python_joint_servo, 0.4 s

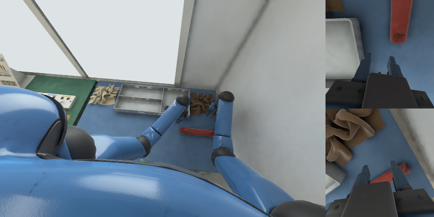R joints -3 22 79 0 -101 19, 568 -193 89, -1 0 -100, -28 -96 0, 50. L joints -25 15 88 0 -103 -66, 486 25 80, 0 0 -100, -100 2 0, 40. Torso joints 766. Base. Camera 97 21 856, 49 15 -86, 29 -96 0
right.servo_j([-0.044, 0.384, 1.381, 0.000, -1.769, 0.329])
right.gripper.move(0.050)
left.servo_j([-0.441, 0.264, 1.530, 0.001, -1.793, -1.149])
left.gripper.move(0.040)
torso.move(0.766)
base.move(0.000, 0.000, 0.000)

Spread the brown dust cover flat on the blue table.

right.servo_j([-0.043, 0.378, 1.393, 0.000, -1.773, 0.328])
left.servo_j([-0.444, 0.260, 1.538, -0.001, -1.796, -1.147])
base.move(0.023, 0.014, -0.040)
